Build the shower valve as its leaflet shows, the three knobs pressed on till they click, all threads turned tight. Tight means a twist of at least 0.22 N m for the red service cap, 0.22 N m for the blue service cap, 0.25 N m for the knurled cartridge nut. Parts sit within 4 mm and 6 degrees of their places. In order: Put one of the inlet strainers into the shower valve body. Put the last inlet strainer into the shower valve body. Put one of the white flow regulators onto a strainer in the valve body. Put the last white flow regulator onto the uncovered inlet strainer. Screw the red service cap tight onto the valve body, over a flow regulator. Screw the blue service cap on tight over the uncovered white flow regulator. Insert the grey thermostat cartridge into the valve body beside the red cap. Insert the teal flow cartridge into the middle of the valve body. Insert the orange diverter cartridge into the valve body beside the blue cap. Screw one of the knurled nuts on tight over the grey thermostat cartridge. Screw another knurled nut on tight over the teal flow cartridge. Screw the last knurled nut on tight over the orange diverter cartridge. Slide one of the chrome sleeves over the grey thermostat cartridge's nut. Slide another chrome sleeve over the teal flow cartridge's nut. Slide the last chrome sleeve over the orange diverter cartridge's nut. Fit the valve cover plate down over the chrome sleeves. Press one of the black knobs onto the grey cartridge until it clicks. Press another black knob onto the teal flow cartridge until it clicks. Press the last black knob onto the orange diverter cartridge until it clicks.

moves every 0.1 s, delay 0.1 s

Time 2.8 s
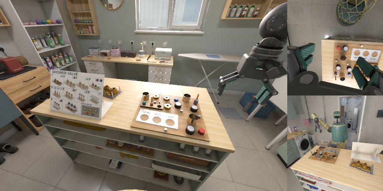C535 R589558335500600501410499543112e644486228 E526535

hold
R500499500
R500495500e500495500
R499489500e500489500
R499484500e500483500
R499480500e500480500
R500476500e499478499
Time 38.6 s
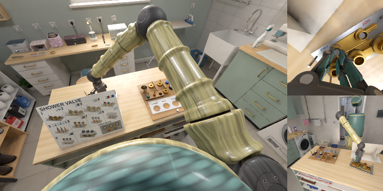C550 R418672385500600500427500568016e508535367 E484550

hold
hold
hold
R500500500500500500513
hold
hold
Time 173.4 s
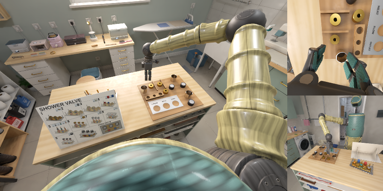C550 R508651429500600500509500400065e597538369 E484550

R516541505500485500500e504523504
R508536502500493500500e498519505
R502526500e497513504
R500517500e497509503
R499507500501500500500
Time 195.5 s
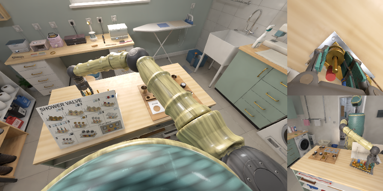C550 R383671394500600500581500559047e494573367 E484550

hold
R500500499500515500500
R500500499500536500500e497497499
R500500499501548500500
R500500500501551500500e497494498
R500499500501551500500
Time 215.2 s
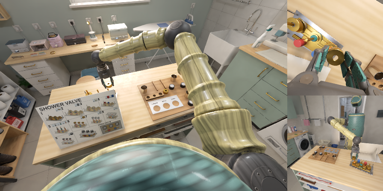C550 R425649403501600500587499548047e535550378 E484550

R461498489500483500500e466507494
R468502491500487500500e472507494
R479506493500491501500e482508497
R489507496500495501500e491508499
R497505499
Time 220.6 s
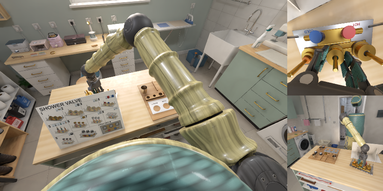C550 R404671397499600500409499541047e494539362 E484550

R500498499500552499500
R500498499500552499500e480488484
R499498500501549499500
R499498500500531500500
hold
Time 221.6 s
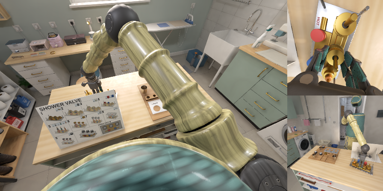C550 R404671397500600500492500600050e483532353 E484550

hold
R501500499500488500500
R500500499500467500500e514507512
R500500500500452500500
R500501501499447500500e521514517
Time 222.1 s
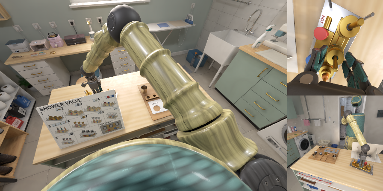C550 R405670397500600500470500595056e486533356 E484550

R500501499499446500500
R500500499499446500500e519516516
R500500499500447500500
R500501500500447500500e517514512
R500501500499447500500
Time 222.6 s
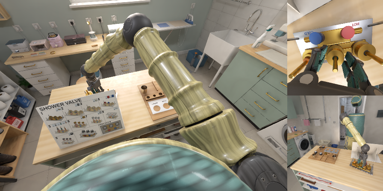C550 R404670397499600500404499527056e496540364 E484550

R500500499499447499500e515517511
R500500500500447500500
R500501499499446500500
R500500499499447500500e512515508
R499500499500447500500
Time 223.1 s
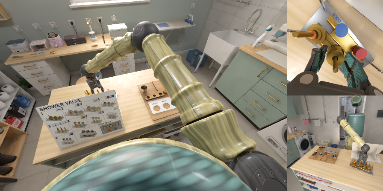C550 R405670397500600499425499434056e503548369 E484550

R500500500500447500500e509513506
R500501500499446500500
R500500500499447500500e508513505
R500500499500447500500
R500500499500447500500e506511504
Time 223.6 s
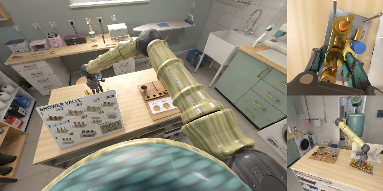C550 R404670397500600499515499401056e508555372 E484550

R500500499499446500500e507515505
R500501500499446500500
R500500501500447500500e505510503
R500500500500447500500
R500500499499447500500e505509502
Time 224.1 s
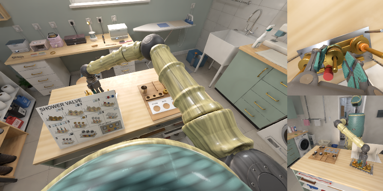C550 R404671397500600500591500459056e511562374 E484550

R499499499499447500500e505509502
R499500499500446500500
R500500500500458500500e504507502
R500501499500480500500
R500500500500495500500
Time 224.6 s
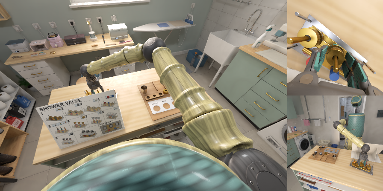C550 R404671396500600500587500549056e513566375 E484550

R500500500
R500499500500500500483
hold
hold
R500500500
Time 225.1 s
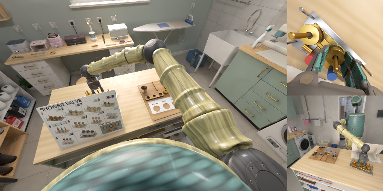C550 R404671397500600500585500553047e514567375 E484550

R500500500500513500500
R500500500500534500500e497496499
R500500500501548500500
R500500499501553500500e496493498
R501500499501553500500
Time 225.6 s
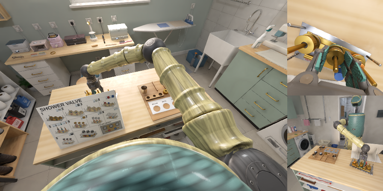C550 R404671397500600500599500513047e513565375 E484550

R501499500501553500500e495491498
R501499500501553500500
R501499500501554500500e494489497
R501499499501554500500
R501499499501553500500e493487496
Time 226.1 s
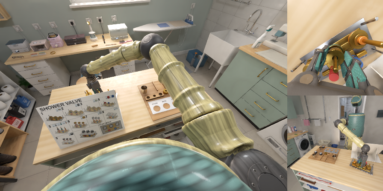C550 R404671397500600499565499424047e510560374 E484550

R502499499501553499500e492488496
R502499499502553499500
R502499499502554499500e493486495
R502498499501554499500
R502498499501553499500
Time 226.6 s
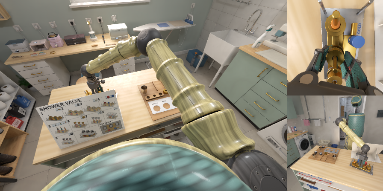C550 R404671397499600499471499404047e507553371 E484550

R502498499501553499500e488483492
R501498499501554499500
R501498499501554499500e486485491
R501498499501554499500
R501497499501553499500
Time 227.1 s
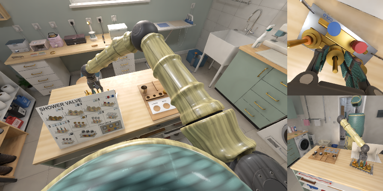C550 R404671397498600499404498472047e501546368 E484550

R501497499500553499500e484484488
R501497499500553499500
R501497499500554499500e482485486
R501497499500554499500
R500496500501554499500e481486485
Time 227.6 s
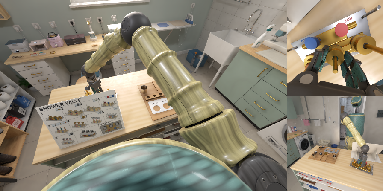C550 R404671397498600500424499565047e493538361 E484550

R500496500501554499500
R500496500500541499500
R500496500500520500500
hold
hold
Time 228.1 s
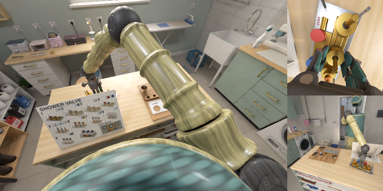C550 R405672396500600500491500600047e485533354 E484550

R500496500500500500510
R500496500500500500509
hold
hold
R500501500500496500500
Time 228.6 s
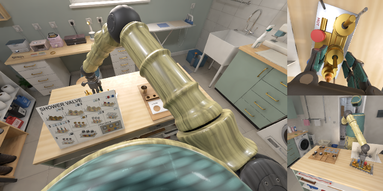C550 R404670397500600500492500600056e484532354 E484550

R500500500500478500500
R500500499500458500500e517510514
R501501499499448500500
R501501500499447500500e520514516
R500500500500447500500
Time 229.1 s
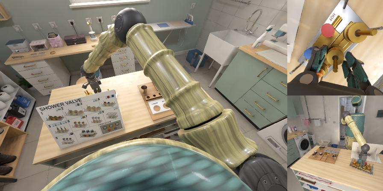C550 R404670396500600500443500582056e490536359 E484550

R499500499500447500500e518515514
R499500499499446500500
R501501500499447499500e516517512
R500501500500447500500
R500500500500447500500e512514509
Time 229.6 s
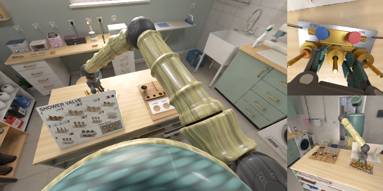C550 R404671396500600500400500497056e499544366 E484550

R499499499499446500500
R500500499499447500500e512515508
R500501500500447500500
R500501500500447500500e510516507
R500500499499446499500
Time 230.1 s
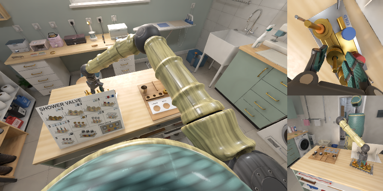C550 R404670397500600500448499415056e505551370 E484550

R500500499499447500500e509512505
R500500500499447500500
R500500500500447500500e507511504
R499500499500446500500
R500501499499446500500e507513504
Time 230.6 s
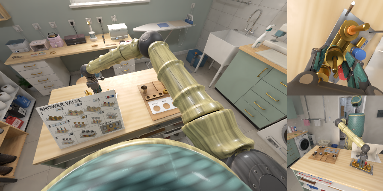C550 R404670397500600500543500410056e509558373 E484550

R500500500499447500500
R500500500500447500500e506511503
R500500499500446500500
R500500499499446500500e505508502
R499499500499448500500e504509502
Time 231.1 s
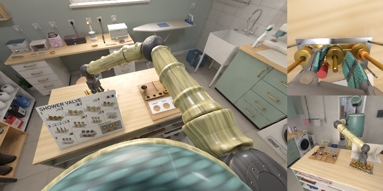C550 R405670396500600500599500488056e512563375 E484550

R500500500500451500500
R500500500500468500500
R500500500500488500500
hold
R500500500500500500483
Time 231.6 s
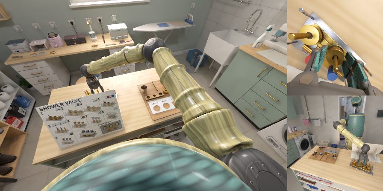C550 R404670397500600500585500553056e513565375 E484550

hold
hold
hold
R500500500500503500500
R500500500500520500500e500500500
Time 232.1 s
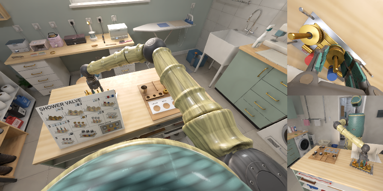C550 R404670397500600500585500553047e513565375 E484550

R500500500501541500490
R500499500501551500500e496492498
R500499500501553500500e496492498
R501499500501553500500e496491498
R501499500501554500500
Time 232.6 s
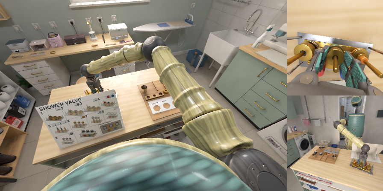C550 R404670397500600500599500486046e512563375 E484550

R501499500501554499500e494491497
R501499500501554499500
R501499500501553500500e494489497
R502499499501553500500
R502498499501554500500e494488497
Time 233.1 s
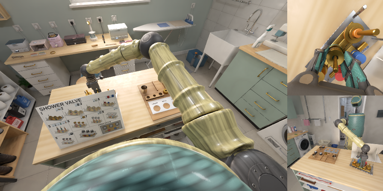C550 R404671397500600499542499409046e509558373 E484550

R502498499501554499500
R502498499501553499500e491487495
R502498499501553499500
R502498499501554499500e489484493
R502498499501554499500
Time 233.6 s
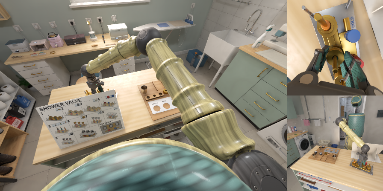C550 R404671397499600499447499415046e506552371 E484550

R502498499501553499500e488484492
R501498499501553499500
R501497499500554499500e484485490
R501497499500554499500
R501497499501554499500e484484488
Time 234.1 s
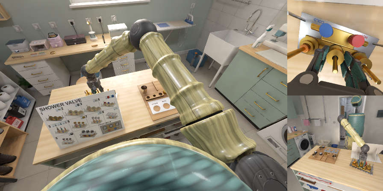C550 R404671397499600499400499499046e499544366 E484550

R501497499501553499500
R501497499500553499500
R501496499500554500500e481485486
R500496500501553499500e482486485
R500496500501551499500e481487484
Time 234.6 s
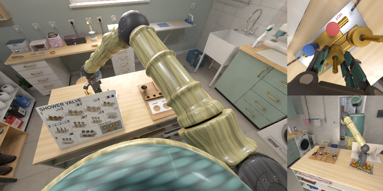C550 R405671397499600500445500584046e491536360 E484550

R500496500501534500500
hold
R500496500501502500500
hold
R500496500501500500510
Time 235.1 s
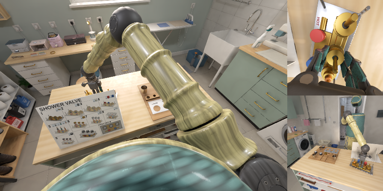C550 R404671396500600500492500600046e486534355 E484550

hold
hold
hold
R500501500500497500500
R500500500499480500500
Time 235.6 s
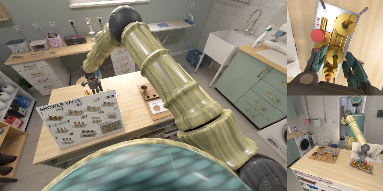C550 R404670397500600501492499600057e485533355 E484550

R501500499499461500500
R501501500500451500500e519512515
R500501500500448500500
R500500500499448500500e518515515
R500500499499448499500
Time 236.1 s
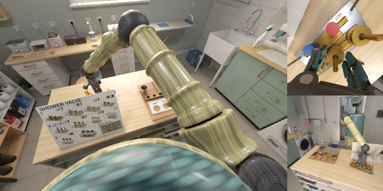C550 R404670397499600500431499572056e492537361 E484550

R500500499500448500500e516514512
R500501499499448500500
R500500500499449500500e514517511
R500500500500448500500
R500500500500448500500e513513508
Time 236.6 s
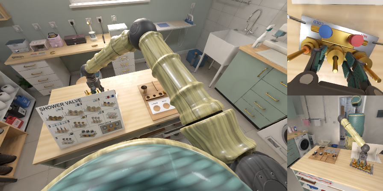C550 R404670397500600499401500484056e500545367 E484550

R500500499499448500500
R500501499499448500500e510515507
R500500500500448500500
R500500500500448500500e508514506
R499499499500448500500
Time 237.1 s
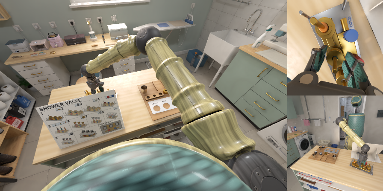C550 R405670397500600499458499409057e506552371 E484550

R500501499499448499500e507513504
R500500500499448499500
R500500500499448500500e507512504
R500501499500448500500
R500501499500448500500e506510503
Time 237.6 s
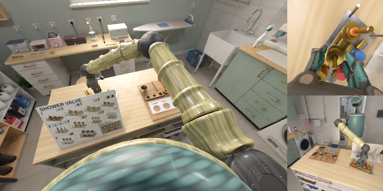C550 R405670397501600499551499414057e510559373 E484550

R499499500499449500500
R500500500499449500500e506511503
R500500500499448500500
R500500499499448500500e505509502
R500499500500448500500
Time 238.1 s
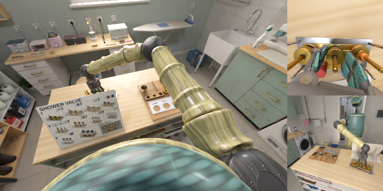C550 R405670397500600500600500493057e512564375 E484550

R500501499500448500500e505508502
R499500500499450500500
R500501500499467500500
hold
hold
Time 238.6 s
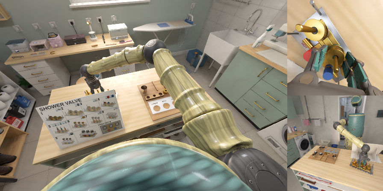C550 R404671397500600500570500571056e514567375 E484550

R500499500500500500482
hold
hold
hold
R500500499500503500500e502504501
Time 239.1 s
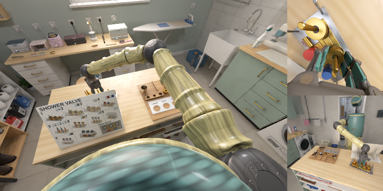C550 R404670397500600500569500572047e514567376 E484550

R500500499501519500500
R500500499501539500500
R500500499501550500500e496493498
R500499500501553500500
R500499500501553500500e496492498
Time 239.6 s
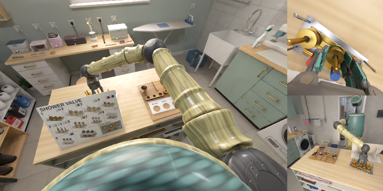C550 R404671397500600500595500532047e514565375 E484550

R500499500501553500500
R501499500501553500500e495491498
R501499500501554500500e495491498
R501499500501554500500e496491498
R501499500501554500500
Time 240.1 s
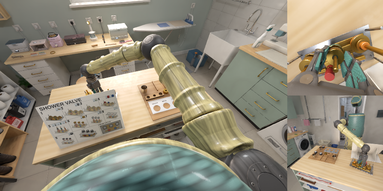C550 R404670397500600500579500438047e511561374 E484550

R502499500501553500500e494488497
R502499499501553499500
R502498499501554499500e492488496
R502498499501554499500
R502498499501553499500e491487495
